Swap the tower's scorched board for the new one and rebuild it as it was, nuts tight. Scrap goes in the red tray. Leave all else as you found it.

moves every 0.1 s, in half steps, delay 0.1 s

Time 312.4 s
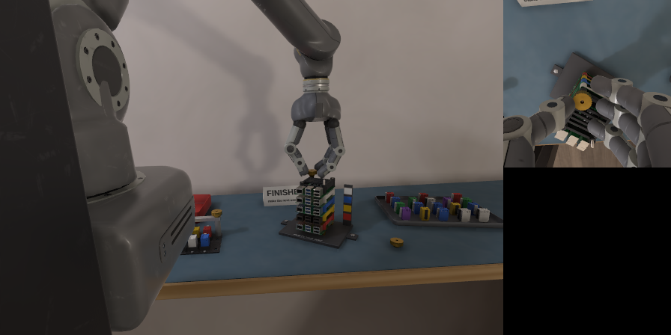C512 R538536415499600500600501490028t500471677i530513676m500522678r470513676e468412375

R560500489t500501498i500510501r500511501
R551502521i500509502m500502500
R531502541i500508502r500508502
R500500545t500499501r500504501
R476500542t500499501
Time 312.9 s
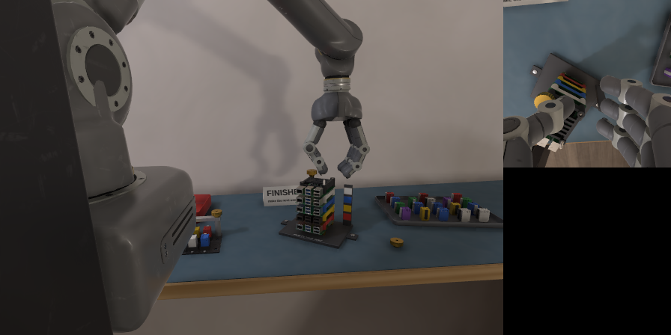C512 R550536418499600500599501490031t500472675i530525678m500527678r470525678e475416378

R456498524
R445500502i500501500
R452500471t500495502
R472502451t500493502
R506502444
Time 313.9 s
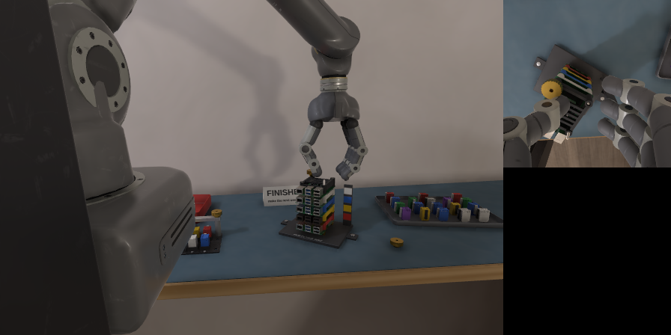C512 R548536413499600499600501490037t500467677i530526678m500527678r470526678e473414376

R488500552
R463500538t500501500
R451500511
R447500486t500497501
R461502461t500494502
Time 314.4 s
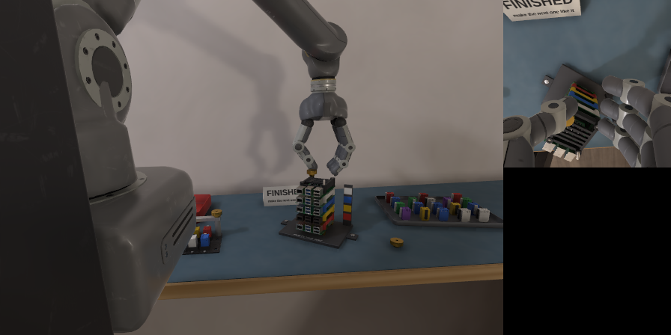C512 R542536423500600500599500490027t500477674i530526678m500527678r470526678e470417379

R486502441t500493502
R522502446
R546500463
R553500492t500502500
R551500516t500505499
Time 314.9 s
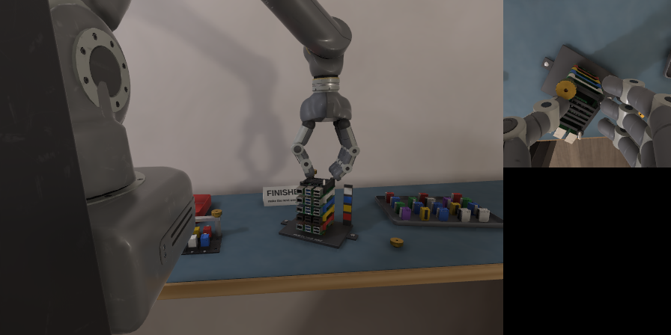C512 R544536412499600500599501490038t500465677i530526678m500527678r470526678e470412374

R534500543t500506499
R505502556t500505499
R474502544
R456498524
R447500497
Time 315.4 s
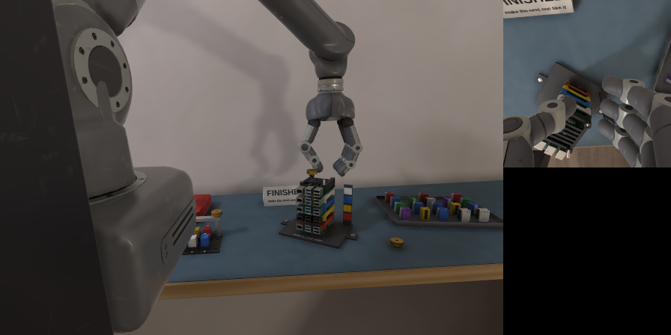C512 R546536422499600500599501490029t500475675i530527678m500527678r470526678e473418380

R452500471t500496501
R476502449t500494502
R505502440t500496501
R534500455
R551500476
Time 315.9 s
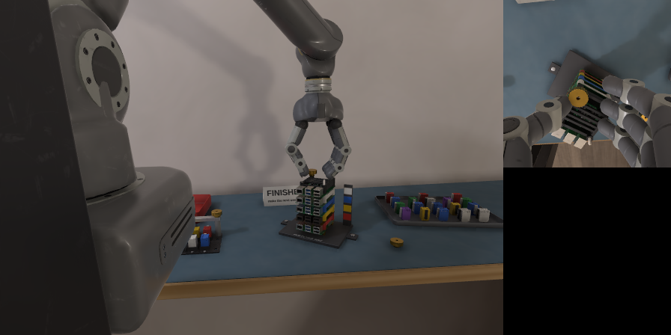C512 R540536414500600500599501490036t500468677i530526678m500527678r470526678e468412374

R555500504t500504499
R547500531t500506499
R520500550t500505499
R490502551t500503499
R464500534
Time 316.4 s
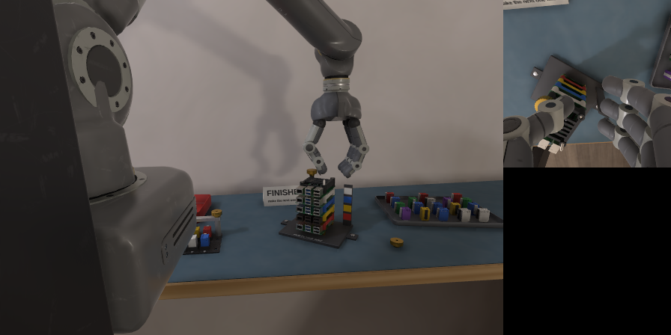C512 R549536419499600500599501490031t500473676i530527678m500527678r470526678e475417378

R449498511t500499500
R451500485
R462500463t500495502
R481502462t500494502
hold
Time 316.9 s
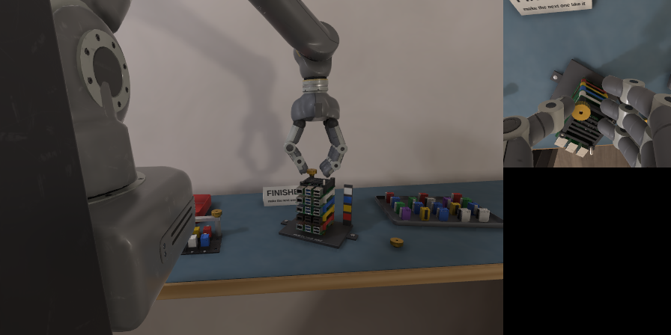C512 R538536419500600500599500490032t500471676i530527678m500527678r470526678e468414376

hold
hold
R511500479t500501499
R522500462
R539498468t500503499
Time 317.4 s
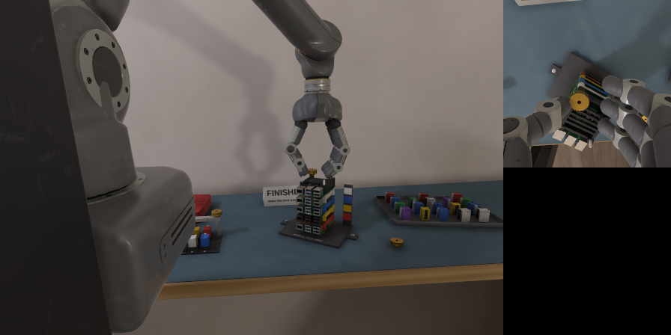C512 R539536415500600500599500490036t500467677i530527678m500527678r470526678e468413375

R552500486t500505499
R551502515t500506499
R536500537t500507499e516528530
R508500548
R483500545t500502500
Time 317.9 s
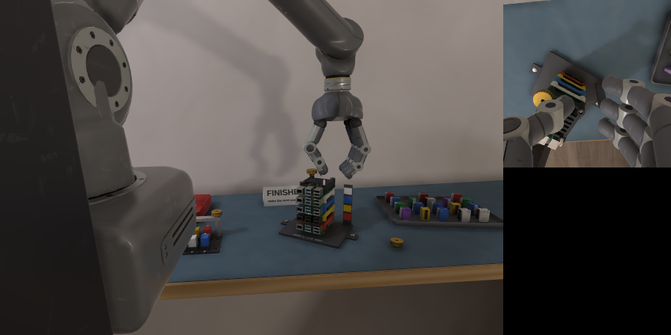C512 R550536417499600500599501490031t500472676i530527678m500527678r470526678e474416378

R462498530t500499500
R452500510t500497501
R451502485t500494501
R460502464t500493502
R474502465t500493501
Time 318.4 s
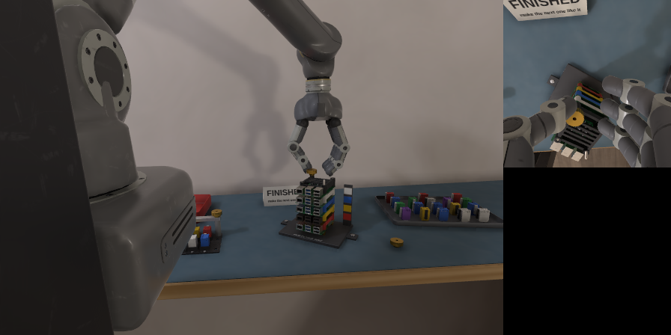C512 R539536421500600500599500489031t500473676i530527678m500527678r470526678e469415378

R485498484500506500500
R491500499500546500500t500499500
R496500501500586500500t500502500
R498500501500604500500
R500500500498608501500
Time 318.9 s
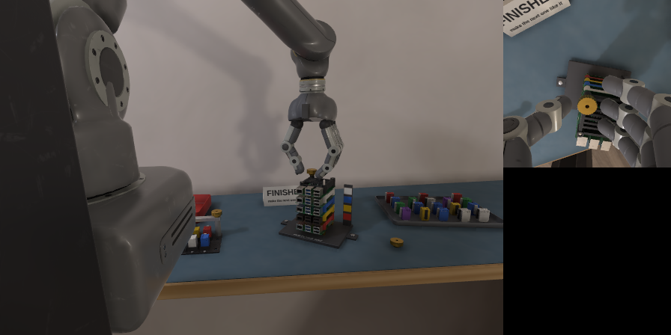C512 R536536418500600500585500448034t500469676i530527678m500527678r470526678e463414378

R500500500498608501500
R500500500499608498500
R500500500499606498500e458542540
R500500500500598500500
R500500500500562500500
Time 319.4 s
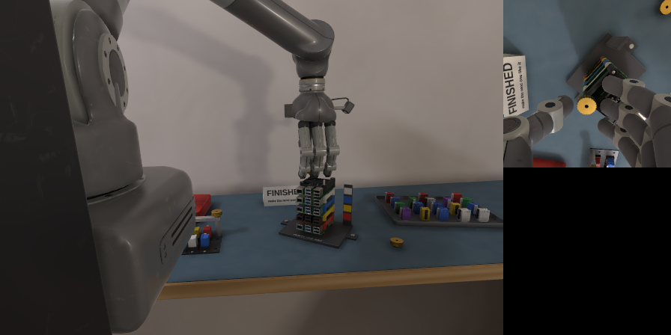C512 R536536418500600500499500400033t500471676i530527678m500527678r470526678e453423388

hold
R499500498500502500500
hold
Rt500505500i500496500m500495500r500496500
Rt500506500i500495500r500495500
R501498502i500495500m500494500r500495500
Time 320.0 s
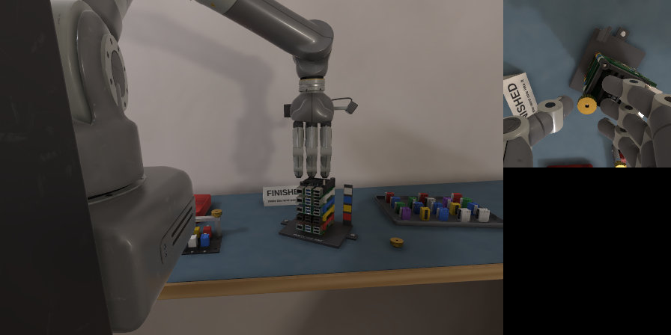C512 R536536418500600500481500402031t500471676i530526678m500526678r470526678e450427391

Rt500506500i500495500m500494500r500495500
Rt500506500i500495500m500498500r500495500
Rt500501500i500499500r500499500
R500500500500492500500t500504498i500499499m500496498r500499499
R499502498500450500500t500507497i500498499m500493498r500498499
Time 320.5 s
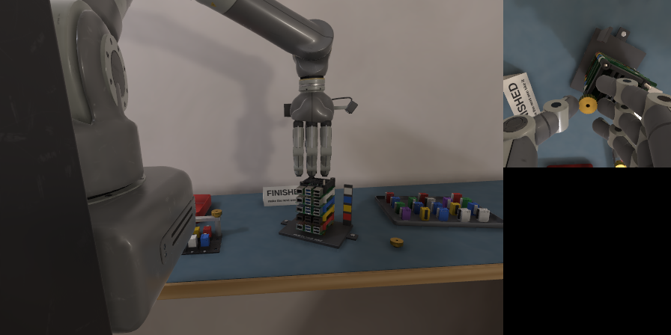C512 R536536418500600500481500402022t500478677i530519678m500523679r470518678e450427391

R499502498500406500500t500510495i500496498m500492497r500496498
R500498500500388500500t500509496r500497499
R499498498500384500500t500510497i500497499m500492498r500497499
R501498497500384500500
R501498497501384502500t500508498
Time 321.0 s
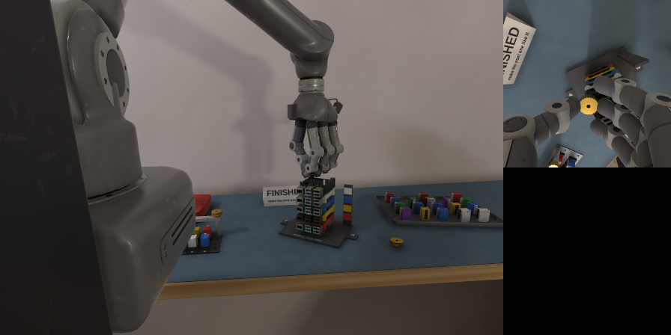C512 R536536418500600500559500419018t500480675i530516676m500522678r470516676e458418383

R501498497501384502500t500508497
R502500499500384500500t500509497i500499500m500491497r500499500
R502500499500384500500
R502500499500386500500
R502500499501388502500
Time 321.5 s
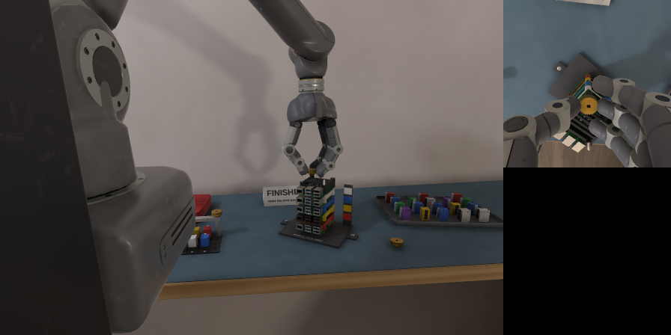C512 R536536418500600500598500518018t500480675i530514676m500522678r470514676e468411373

R502500499501388502500e526492479
R501500502501390502500
R501500502500390500500
R500500500500390500500
R500500500498390501500
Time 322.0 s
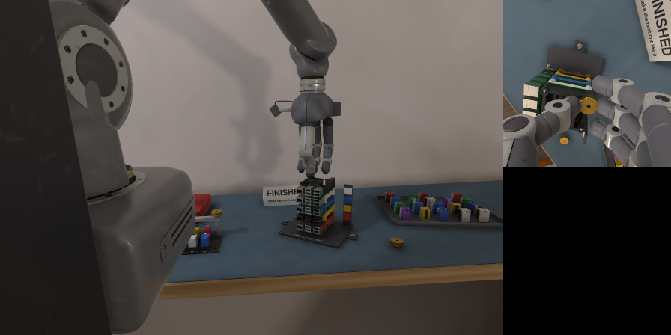C512 R536536418500600500531500595018t500480675i530514676m500522678r470514676e476408366

R501500502498392501500
R499500503501394502500
R498500501501394502500
R498500501500394500500
R498500501500396500500
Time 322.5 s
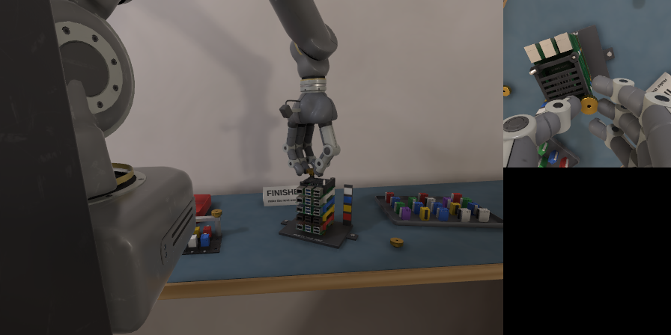C512 R537536418500600500434500575018t500481675i530514676m500522678r470514676e483407360

R498500501500396500500m500489497r500499500
R498502501498394501500
R497502499498394501500
R497500499501400502500
R499496498501436502500
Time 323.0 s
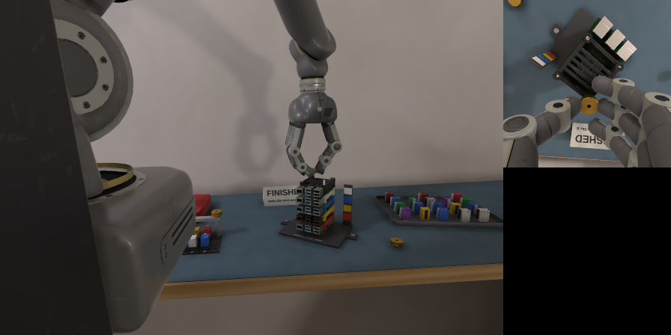C512 R537536418500600500401500483018t500481675i530514676m500522679r470513676e489407356

R499490498500478500500
R497482499
R499476498
R499478498
R500482500
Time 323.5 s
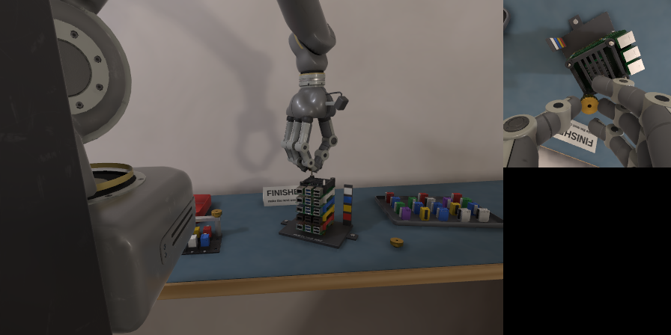C512 R536532418500600500410500456018t500481675i530514676m500522679r470513676e489406353

R501488502
hold
hold
hold
R503488497500502500500
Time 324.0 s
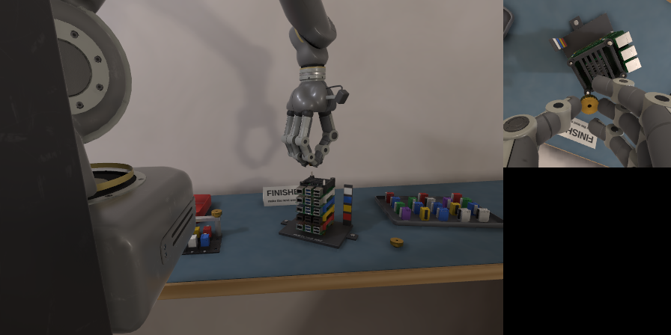C512 R537530418500600500410500456018t500481675i530514676m500522679r470513676e488405352

R512478493500504500500
R540480480500508500500
R567492469500512500500
R587512460500516500500e533516507
R597530456500520500500e546524508
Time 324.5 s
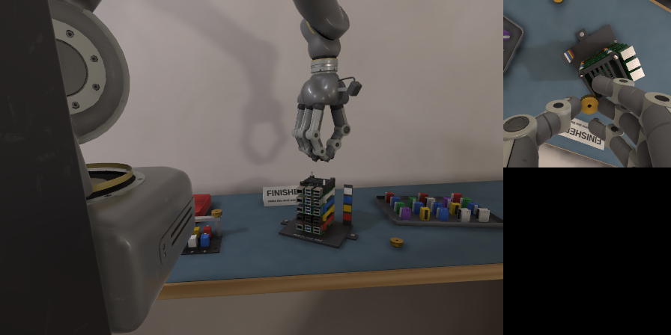C512 R545526414500600500408500461018t500481675i530514676m500522679r470513676e490405350

R598540455500522500500e564532499
R598548453500524500500e575538488
R594556455500524500500e573542489
R588562457499524498500e566546498
R584568461499524498500
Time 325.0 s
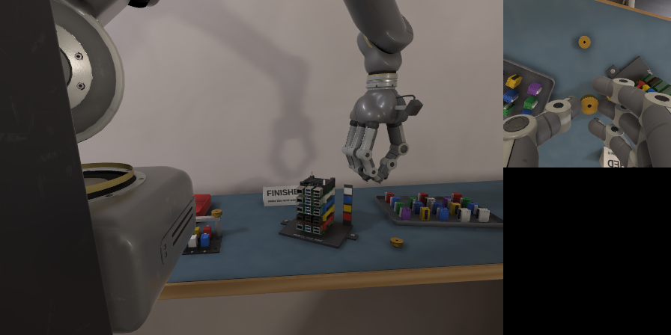C512 R572538402499600500402499482018t500481675i530514676m500522679r470513676e508415350

R578574463501524497500i500499500m500487496
R566580470501520497500
R553582475501518497500
R531570486501512497500
R515552494501508497500
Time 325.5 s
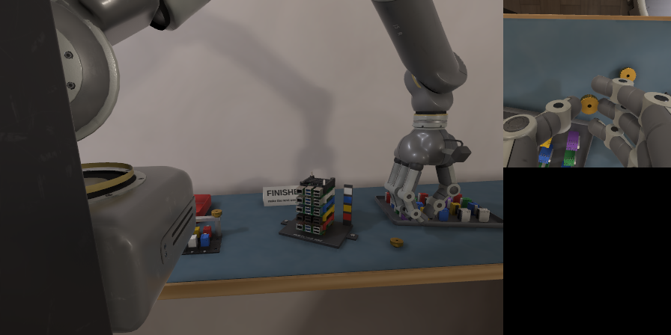C512 R591559392499600500400499503018t500481675i530513676m500522679r470513676e524431352

R504534499
R500522500
R498510501
hold
hold
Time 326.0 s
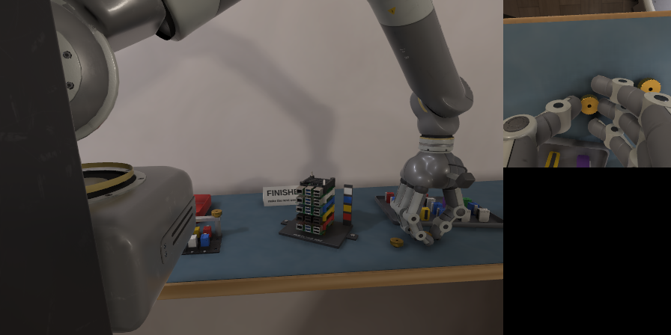C512 R594568391500600500400500506018t500481675i530513676m500522679r470513676e528436353

hold
R498502501t500506498m500491497
R498504501t500502499m500497499
Rt500499500i500501500m500501500r500501500
Rt500498500i500502500m500503500r500503500
Rt500497500i500504500m500504500r500504500
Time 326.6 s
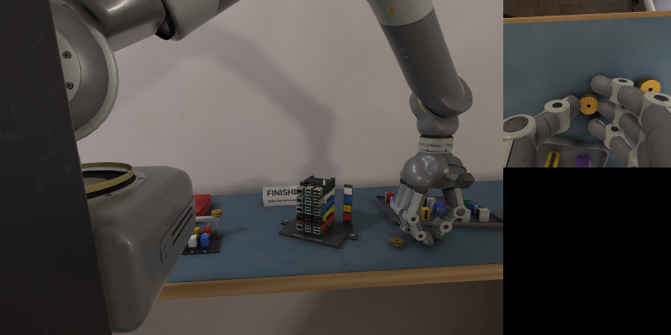C512 R593568391500600500400500506020t500479676i530514676m500522678r470513676e528436353

R500500500t500496499i500505500m500506500r500505500
R500488500t500486500i500514501m500513500r500514501
R500472500t500478500i500522502m500523500r500522502
R496446501500504500500t500474501i500528502m500524500r500528502
R491424504500510500500t500480500i500523501m500515500r500523501
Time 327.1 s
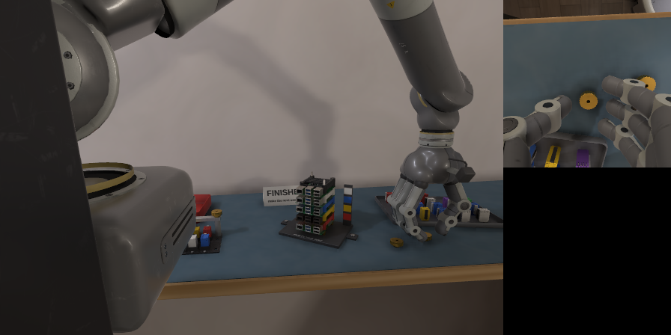C512 R593564391500600500400500507050t500465676i530530678m500539678r470530678e527434352

R473406508498516501500
R454398514498520501500
R433404520500524500500
R414416527501526502500
R400434530499526503500
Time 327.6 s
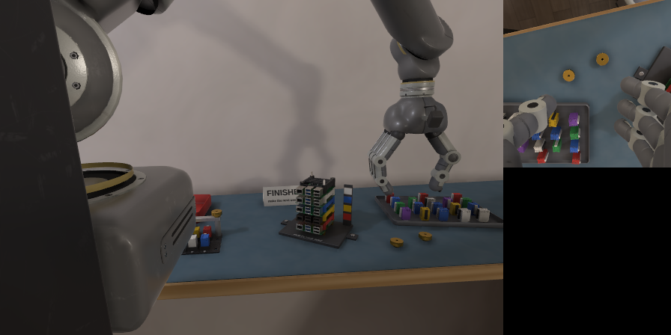C512 R581539395501600500403501525076t500449676i530548678m500549678r470548678e513418350

R393452533498526501500
R386468534498526501500
R383482535499524503500
R386500534499522503500
R396520532501518502500
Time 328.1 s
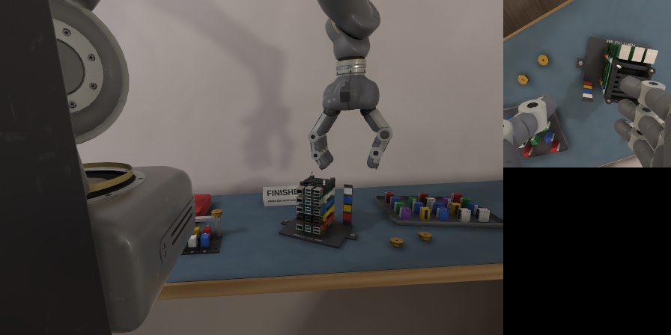C512 R550529404501600500412500548076t500449676i530549678m500549678r470549678e492405349

R429542521501512502500
R467556509500506500500
R493550503
R498532501501500502500
R498514501
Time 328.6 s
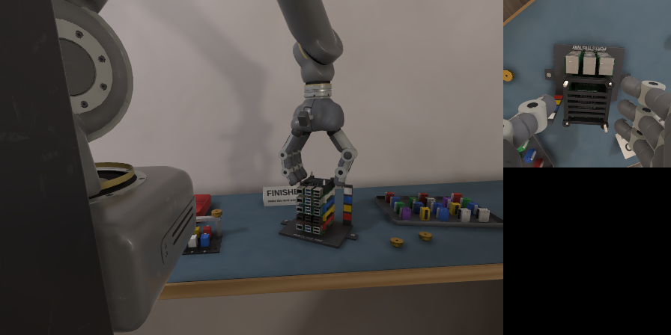C512 R538540408500600500416500555076t500449676i530549678m500549678r470549678e488405353

R500504500
R502500499500500500500
hold
Rt500504500i500496500m500496500r500496500
Rt500512500i500488500m500488500r500488500
R501502502r500488500
